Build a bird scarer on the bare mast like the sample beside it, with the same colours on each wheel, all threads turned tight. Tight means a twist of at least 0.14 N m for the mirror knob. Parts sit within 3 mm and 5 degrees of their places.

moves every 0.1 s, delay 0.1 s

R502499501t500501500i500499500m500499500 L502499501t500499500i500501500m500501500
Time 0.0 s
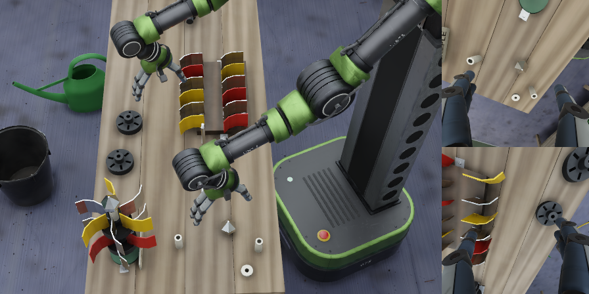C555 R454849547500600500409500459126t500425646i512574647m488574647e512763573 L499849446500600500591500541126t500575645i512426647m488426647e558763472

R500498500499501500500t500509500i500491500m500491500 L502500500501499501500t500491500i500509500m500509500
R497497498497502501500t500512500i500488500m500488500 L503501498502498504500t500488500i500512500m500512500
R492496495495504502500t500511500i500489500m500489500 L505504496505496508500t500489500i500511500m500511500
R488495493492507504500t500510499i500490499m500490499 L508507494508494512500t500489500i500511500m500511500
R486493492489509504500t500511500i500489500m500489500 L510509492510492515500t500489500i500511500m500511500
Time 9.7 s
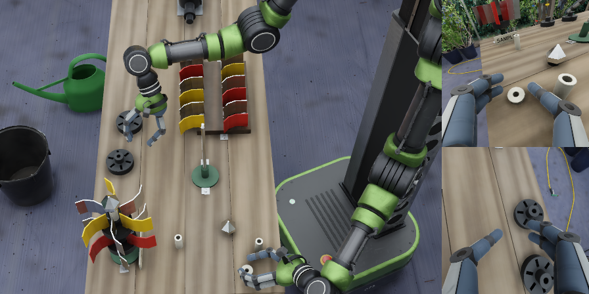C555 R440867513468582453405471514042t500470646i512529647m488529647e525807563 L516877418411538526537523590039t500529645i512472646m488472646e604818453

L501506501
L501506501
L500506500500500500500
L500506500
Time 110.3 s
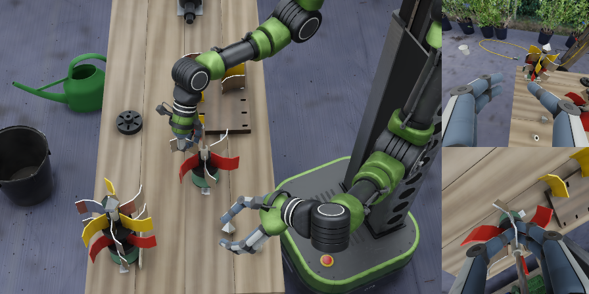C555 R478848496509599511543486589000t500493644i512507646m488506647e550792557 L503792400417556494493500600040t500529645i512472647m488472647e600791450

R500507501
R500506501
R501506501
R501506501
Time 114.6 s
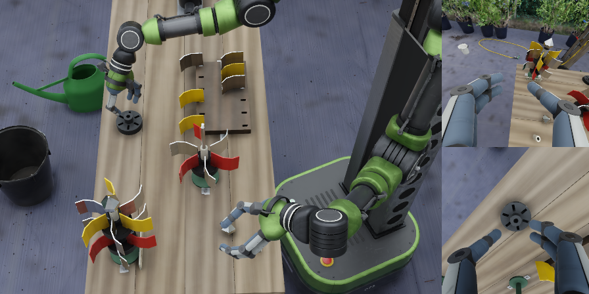C555 R428861539501600500559499581046t500468645i512531647m488531647e522787566 L503799400417556494493500600040t500529645i512472647m488472647e600798450

hold
hold
hold
hold
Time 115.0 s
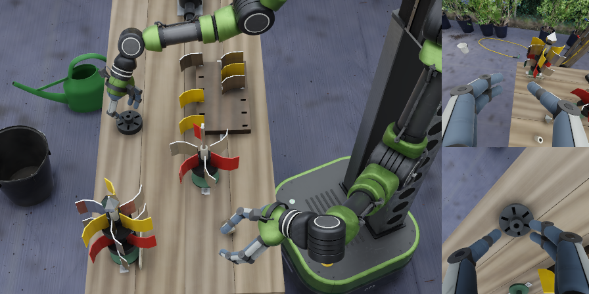C555 R427866539500600500559500581046t500468645i512531647m488531647e522793567 L503804400417556494493500600040t500529645i512472647m488472647e600804450

R501504500t500505500i500495500m500495500 L501500500
R501509499
R501516499499500501500i500495500m500495500
R501520499t500505500i500495500m500495500
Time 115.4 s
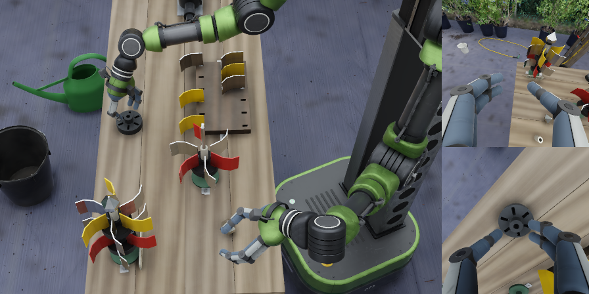C555 R428867539500600500559499581043t500470645i512529647m488529647e521793566 L503804400417556494493500600040t500529645i512472647m488472647e600804450

R502520500t500505500i500495500m500495500
R502516500i500495500m500495500
R502510500500500500500t500505500i500495500m500495500
Rt500504500i500495500m500495500
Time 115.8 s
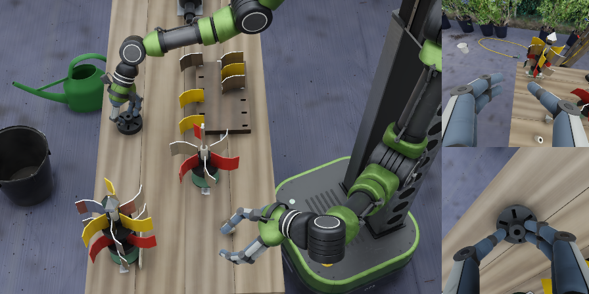C555 R428874538500600500559501581029t500476645i512523647m488523647e520792566 L503804400417556494493500600040t500529645i512472647m488472647e600804450

Rt500505500i500495500m500495500
Rt500504500i500494500m500495500
Rt500502500i500494500m500495500
Rt500502499i500498499m500498499
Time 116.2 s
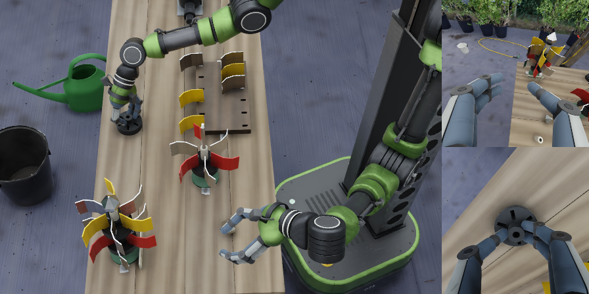C555 R428875538500600500559500581021t500480645i512518647m488518647e519791566 L503804400417556494493500600040t500529645i512472647m488472647e600804450

Rt500506498i500496498m500496498
Rt500511496i500493497m500493497
Rt500511496i500492497
Rt500511496m500492497
Ri500491497
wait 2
R500498500
hold
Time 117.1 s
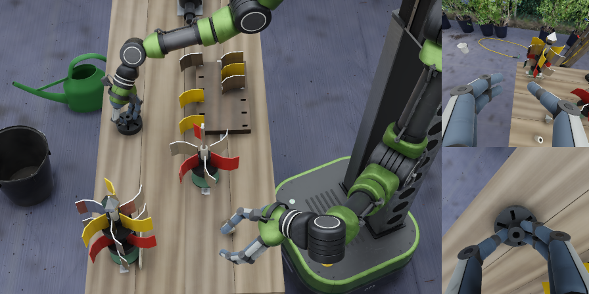C555 R428875538500600500559500581018t500482645i512517647m488516646e519791566 L503804400417556494493500600040t500529645i512472647m488472647e600804450

hold
hold
R502495501
R502489500
R505479499500498500500
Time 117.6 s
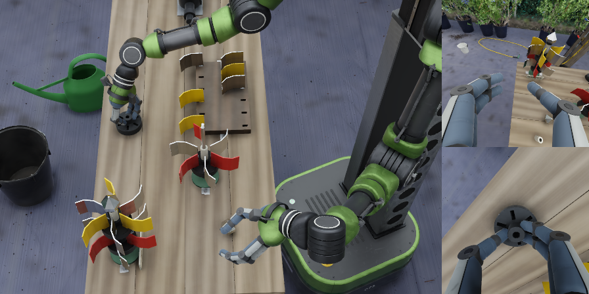C555 R427875538500600500559500581018t500482645i512517647m488516646e519791566 L503804400417556494493500600040t500529645i512472647m488472647e600804450

R508470497500495500500
R515462493500492500500
R522457490500490500500
R529455486500489500500
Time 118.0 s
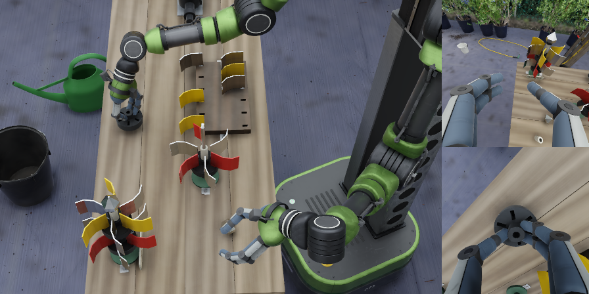C555 R429867537500600500555500583018t500482645i512517647m488516646e523794566 L503804400417556494493500600040t500529645i512472647m488472647e600804450

R533455484500488500500
R536456483500489499500
R538458482500490499500
R539459481500491499500
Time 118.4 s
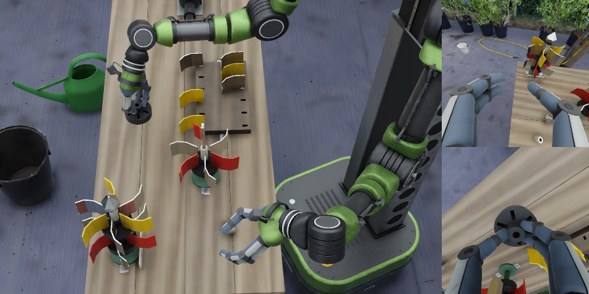C555 R439852532499600500544501590018t500482645i512517647m488516646e532799566 L503804400417556494493500600040t500529645i512472647m488472647e600804450

R540460480500491499500
R541459479500491499500
R543459479500491499500
R545458478500491500500
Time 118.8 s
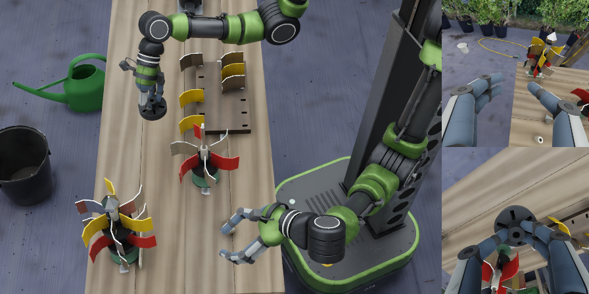C555 R452839526500600500535500594018t500482645i512517647m488516646e539802565 L503804400417556494493500600040t500529645i512472647m488472647e600804450

R546457478500491500500
R547457477500491500500
R547457477500491499500
R547458477500491499500
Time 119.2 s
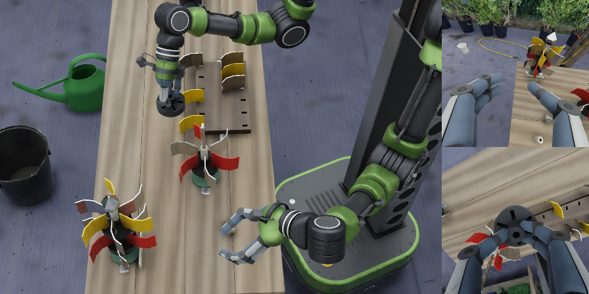C555 R466826518499600500525500597018t500482645i512517647m488516646e545804564 L503804400417556494493500600040t500529645i512472647m488472647e600804450

R546459478500491499500
R542463479500492499500
R536467482500493499500
R527475487
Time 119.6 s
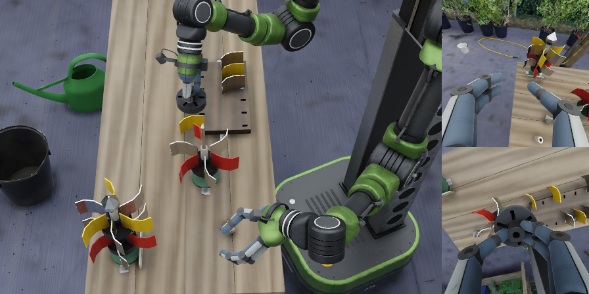C555 R481813511499600500515500599018t500482645i512517647m488516646e548804562 L503804400417556494493500600040t500529645i512472647m488472647e600804450

R518483492500497499500
R510491496
hold
hold
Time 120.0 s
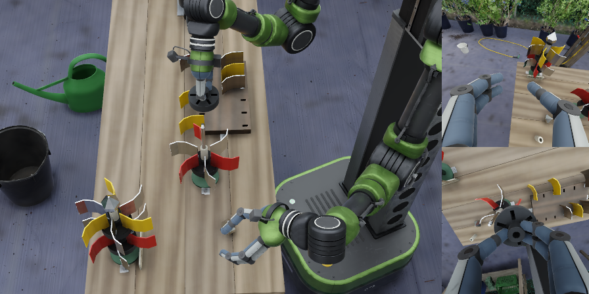C555 R488806507500600500511500599018t500482645i512517647m488516646e548804559 L503804400417556494493500600040t500529645i512472647m488472647e600804450

hold
R501499497
R501499492
R500500483
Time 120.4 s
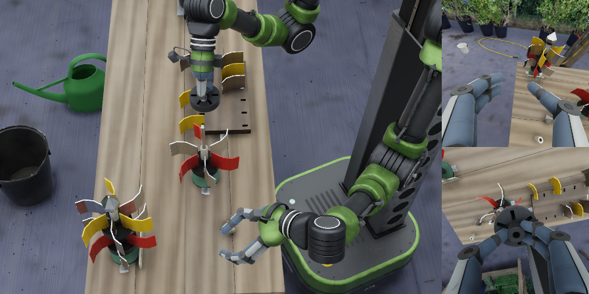C555 R488806506500600500511500599018t500482645i512517647m488516646e548804559 L503804400417556494493500600040t500529645i512472647m488472647e600804450

R499500476500500501500
R498501470
R498502468
R499505473
